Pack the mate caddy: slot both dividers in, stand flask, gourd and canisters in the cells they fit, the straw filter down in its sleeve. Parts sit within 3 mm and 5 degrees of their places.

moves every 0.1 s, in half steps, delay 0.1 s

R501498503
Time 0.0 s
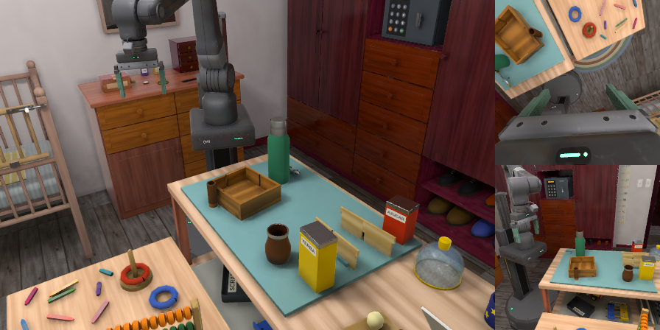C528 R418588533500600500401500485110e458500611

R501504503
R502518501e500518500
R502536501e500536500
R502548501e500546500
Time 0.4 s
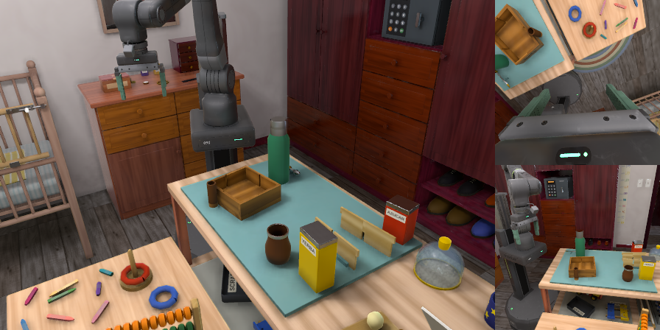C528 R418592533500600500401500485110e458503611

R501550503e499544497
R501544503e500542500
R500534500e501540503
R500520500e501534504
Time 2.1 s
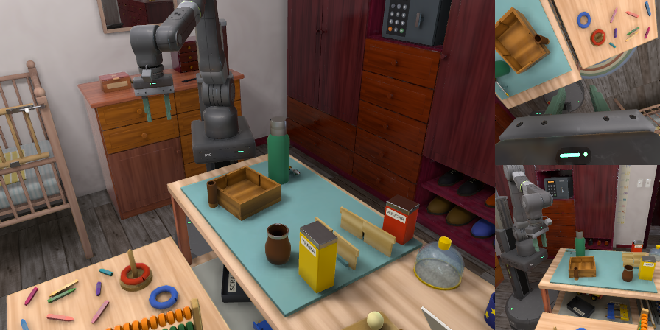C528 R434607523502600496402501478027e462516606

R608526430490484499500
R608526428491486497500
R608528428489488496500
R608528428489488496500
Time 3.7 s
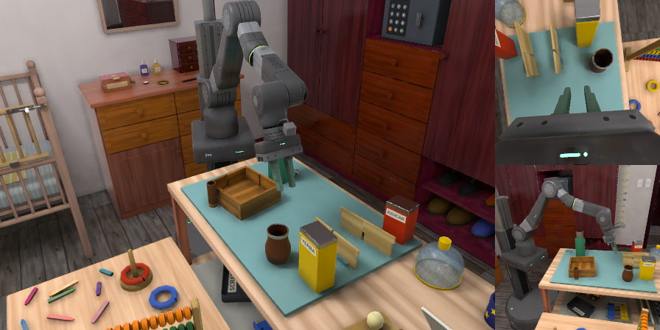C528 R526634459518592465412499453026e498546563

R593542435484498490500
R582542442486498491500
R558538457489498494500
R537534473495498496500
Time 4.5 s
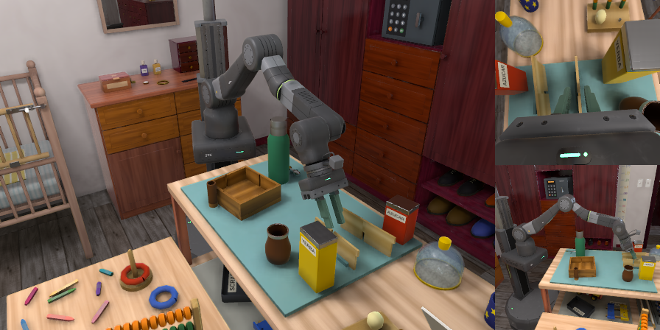C528 R549648444526586455413500450026e508564553

hold
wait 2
R496496501
hold
hold
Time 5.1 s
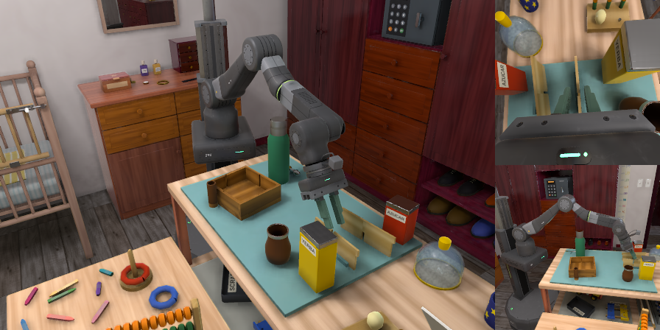C528 R548648443526586455413500450026e508564553

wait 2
R499502502
R501514498
R502524494
R503534491
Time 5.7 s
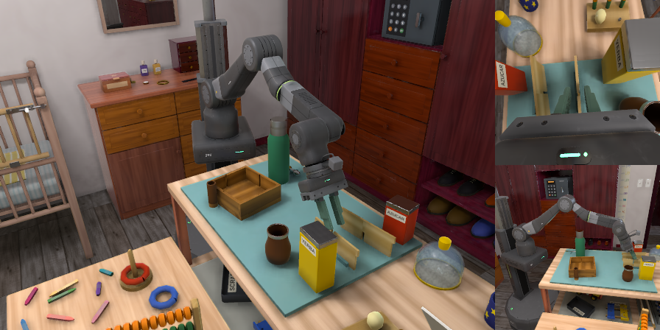C528 R549650443526586455413500450026e509566552

R506538489
R505538491
R505528493
R501516496
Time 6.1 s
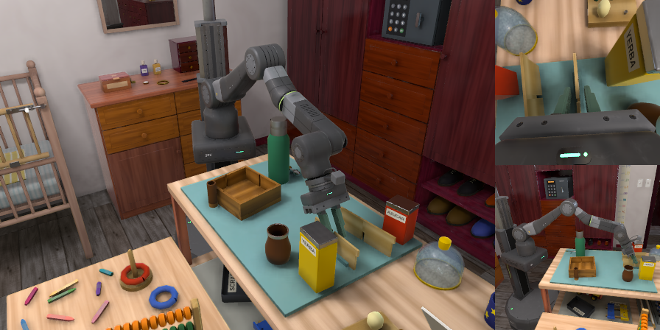C528 R550658440526586455413500450026e510572549

R498506499
R497500501
hold
hold
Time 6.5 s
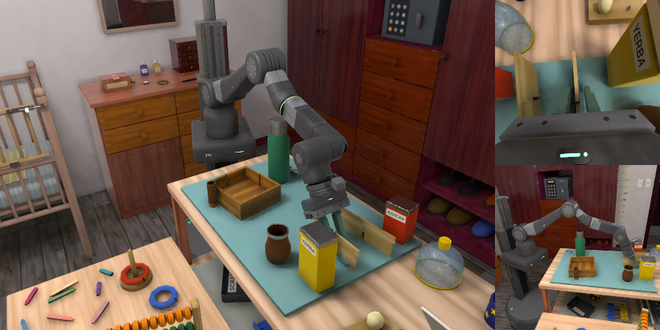C528 R550660440526586455413500450026e511573548

R499498502500500500475
hold
hold
hold
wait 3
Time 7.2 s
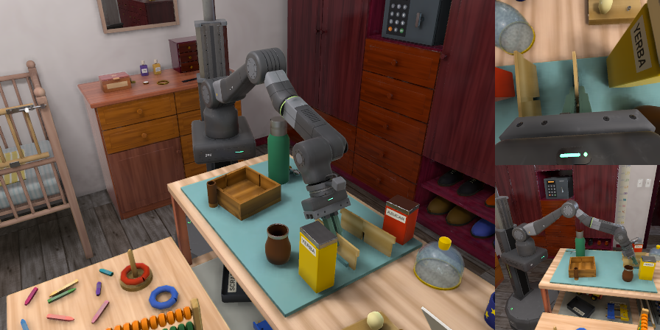C528 R550660440526586455413500450005e511573548

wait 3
R497494501
R497488501
R497472501
R497456503500498500500
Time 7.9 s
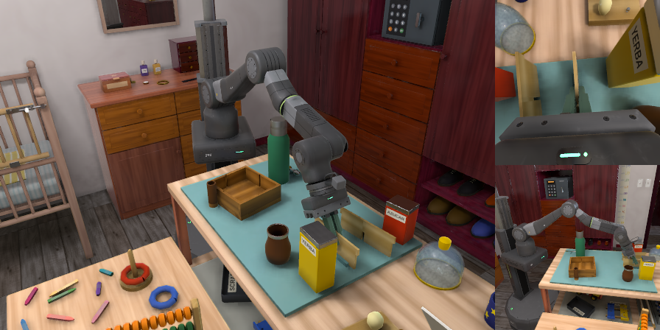C528 R550657440526586455413500450005e510572549

R492442512499492502500
R482436521499486502500
R467440539502476501500
R455448554502464501500
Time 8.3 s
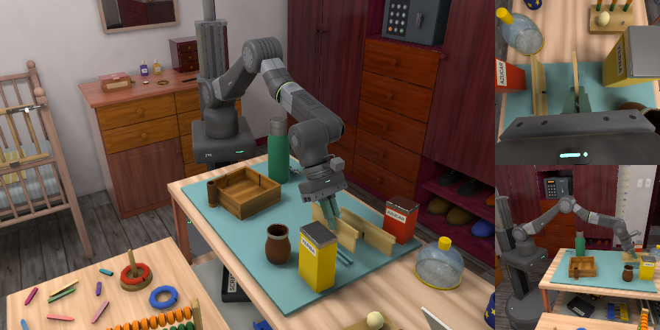C528 R547645444529586458419499441005e506562553

R446456568503456503500
R442466575502450505500
R438474578504448506500
R435480581505446504500
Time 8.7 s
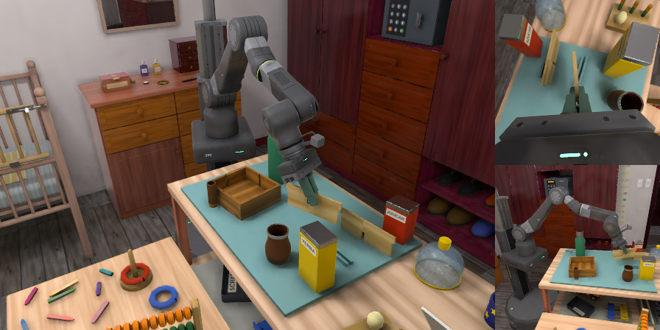C528 R535638459539588472444498417005e495548560

R432486584505442504500
R431490586504440501500
R431492588503438499500
R428496589503436499500
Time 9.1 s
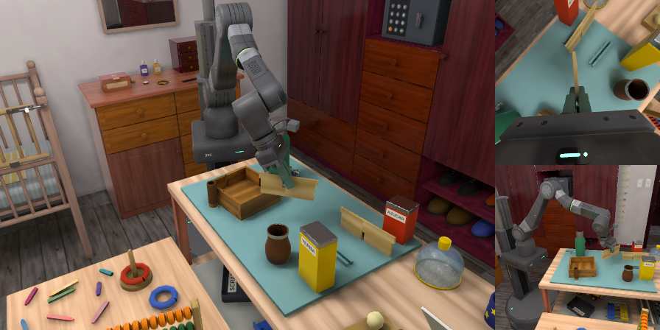C528 R521635477546588492484500401005e485540565

R425500590503436497500
R424502590504436495500
R424506588501438496500
R430510583501440496500
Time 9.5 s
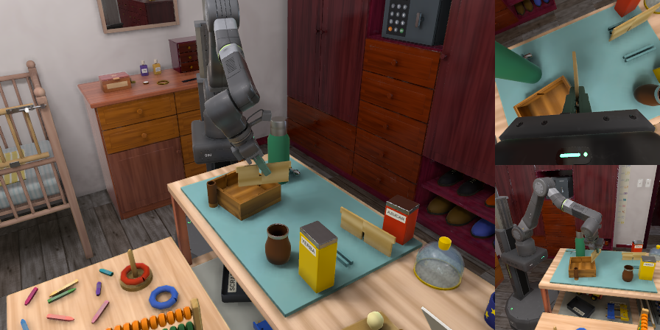C528 R505636496547587515530500405005e477536568

R438512573501448496500
R447516560503458499500
R461516545502468501500
R474516531502478501500
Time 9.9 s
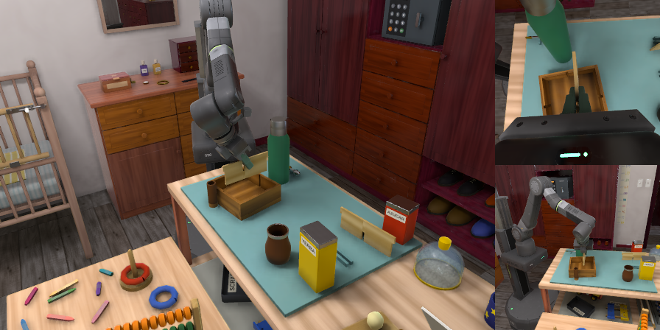C528 R494639509542586530559500419005e474535568

R485512518500488500500
R493508508
hold
hold
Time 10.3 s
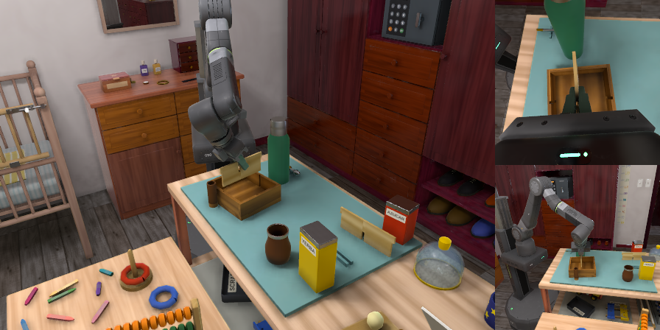C528 R492641511540586532563500422005e474536568

hold
hold
R501498503
R503500503
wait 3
R499500502
R499502502
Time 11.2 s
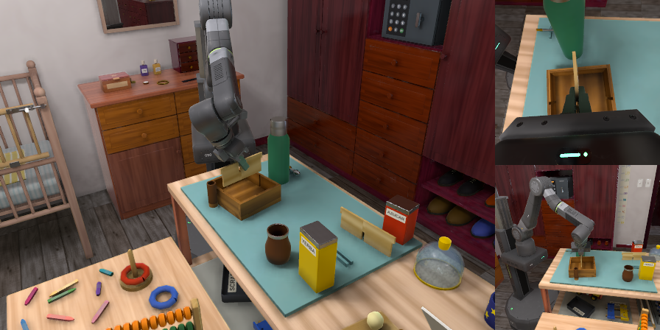C528 R492641511540586532563500422005e474536568

R499510502
R499516502
R500520500
R500520500
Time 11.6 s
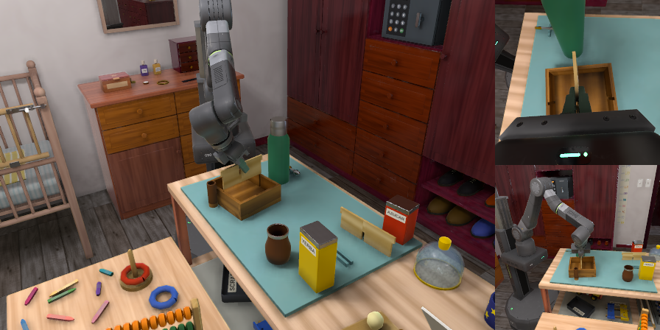C528 R492645511540586532563500422005e474537566

R499518502
R499516502
R501512503
R501506503
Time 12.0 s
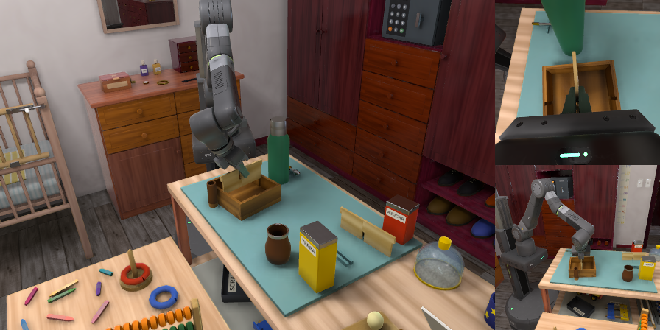C528 R492648511540586532563500422005e474538564

R501502503
hold
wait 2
R499502502
R499506502
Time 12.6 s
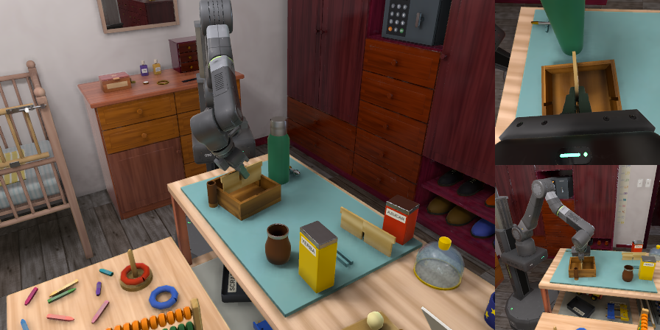C528 R492649511540586532563500422005e474539564

R499518502
R499528502
R499532502
R501528503
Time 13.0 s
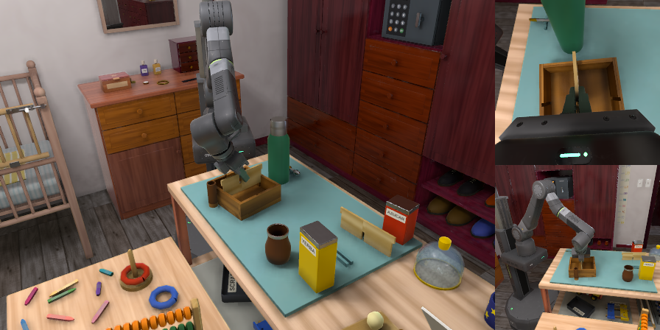C528 R492653511540586532563500422005e475541562

R501520503
R501510503
hold
hold
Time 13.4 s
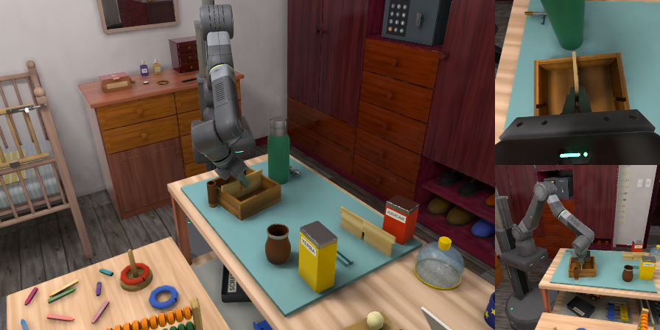C528 R492656511540586532563500422005e475542560

R499504502499500502521
hold
hold
hold
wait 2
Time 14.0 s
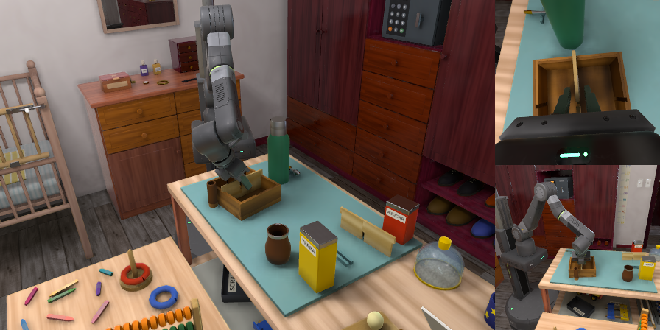C528 R492657511540586532563500422026e475542560

hold
hold
R500494500
R498488499
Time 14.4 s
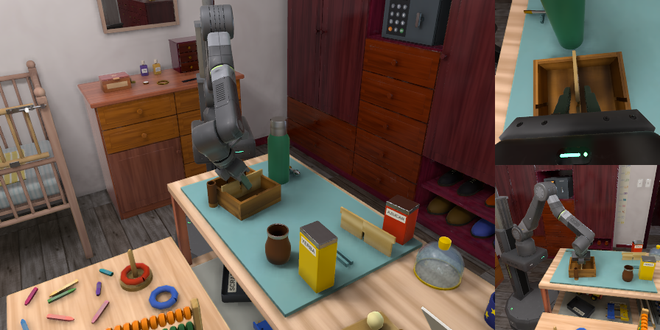C528 R492657511539586532563500422026e475542560

R493476495
R489464494
R486452491
R488444487500502500500
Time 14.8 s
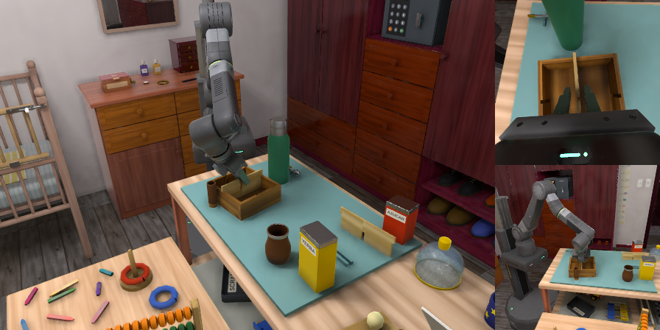C528 R490650510539586532563500422026e474540563

R497442480497508501500
R512446472494518504500
R534456463493528508500
R552464455492538512500
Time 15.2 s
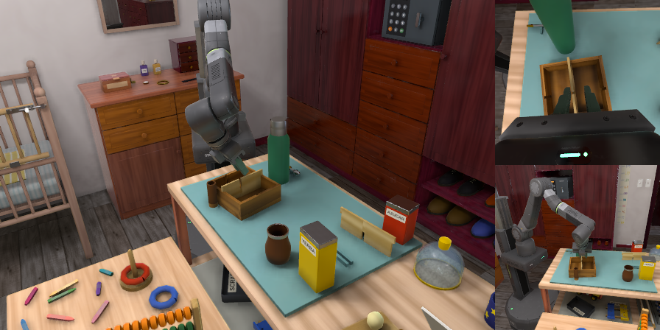C528 R493639504540588524553500415026e474536568

R569476450490546516500
R578484449491552518500
R585492447493554514500
R587498446492556510500
